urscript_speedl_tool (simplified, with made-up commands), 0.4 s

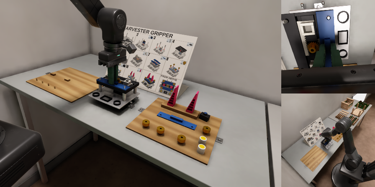R -89 300 653, 0 100 -1, -51 -1 -86, 11. Base. Camera 399, 3 47 88, 100 -7 0

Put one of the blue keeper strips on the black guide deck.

speedl(in_tool([0.001, 0.001, 0.000, 0.00, 0.00, 0.01]), a=5)
rq_move(195)
set_base([0.000, 0.000, 0.000])
